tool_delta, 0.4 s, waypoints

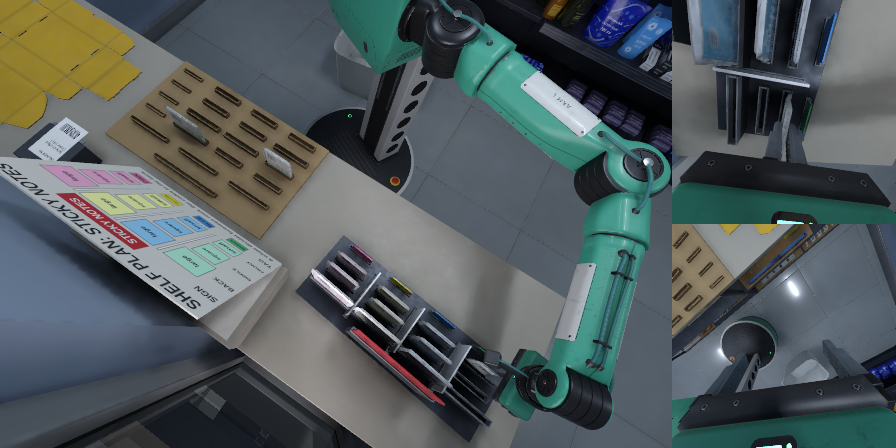R -343 455 998, 0 100 0, -51 0 86, 110. L 389 705 -90, 0 100 0, 64 0 77, 7. Base. Camera 795, 7 94 32, 100 -8 0

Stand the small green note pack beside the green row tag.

R500501500500500500500 L503500500500500499493
